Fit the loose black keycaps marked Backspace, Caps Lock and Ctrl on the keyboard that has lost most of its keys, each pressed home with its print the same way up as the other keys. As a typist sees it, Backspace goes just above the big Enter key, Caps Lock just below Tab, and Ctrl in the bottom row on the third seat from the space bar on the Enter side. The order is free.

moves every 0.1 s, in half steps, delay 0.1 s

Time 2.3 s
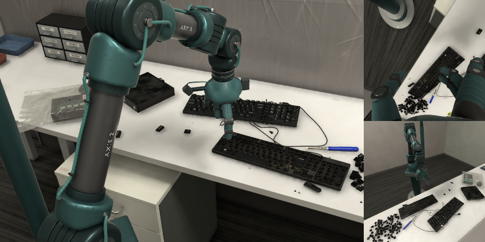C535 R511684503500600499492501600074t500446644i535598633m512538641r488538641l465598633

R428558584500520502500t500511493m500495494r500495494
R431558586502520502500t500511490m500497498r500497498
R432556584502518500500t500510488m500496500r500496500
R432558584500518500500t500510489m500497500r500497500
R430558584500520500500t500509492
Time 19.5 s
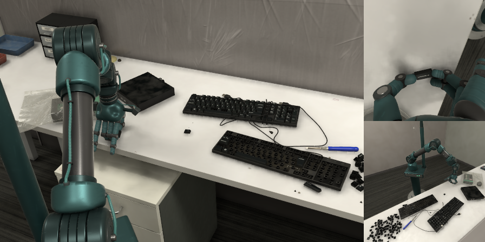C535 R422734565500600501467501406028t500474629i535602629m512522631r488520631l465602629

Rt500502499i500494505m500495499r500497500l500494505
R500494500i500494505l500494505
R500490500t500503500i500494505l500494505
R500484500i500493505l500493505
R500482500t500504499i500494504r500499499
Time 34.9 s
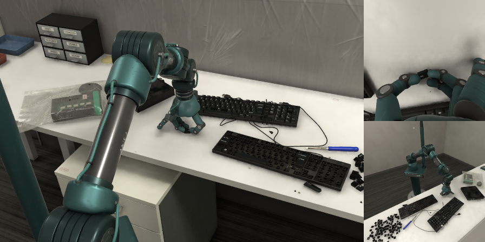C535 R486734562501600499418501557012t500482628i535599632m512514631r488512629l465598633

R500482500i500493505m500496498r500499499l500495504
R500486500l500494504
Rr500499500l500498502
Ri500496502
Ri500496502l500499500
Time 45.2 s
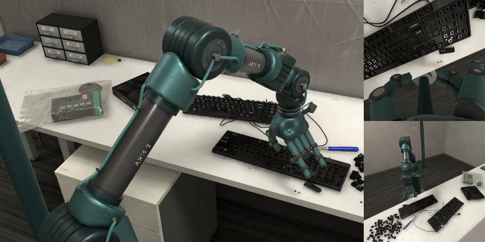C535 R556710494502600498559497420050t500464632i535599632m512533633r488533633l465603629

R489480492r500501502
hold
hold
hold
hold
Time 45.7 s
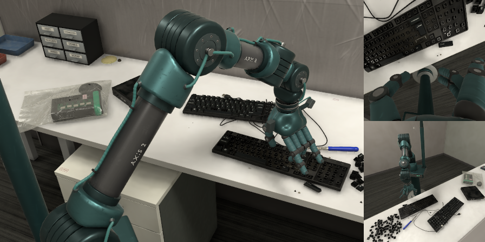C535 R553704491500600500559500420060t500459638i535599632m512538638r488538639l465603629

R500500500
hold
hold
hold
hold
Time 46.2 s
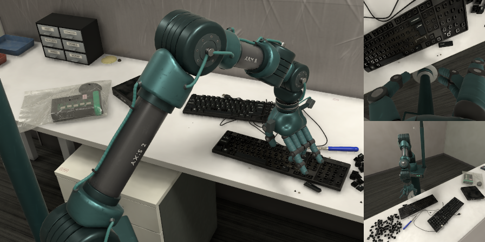C535 R553704491500600500559500420059t500460637i535599632m512538638r488538639l465603629

hold
hold
hold
hold
hold
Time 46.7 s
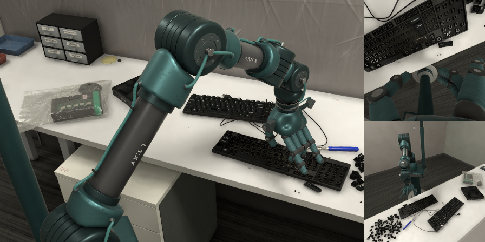C535 R553704491500600500559500420059t500460637i535599632m512538638r488538639l465603629

done
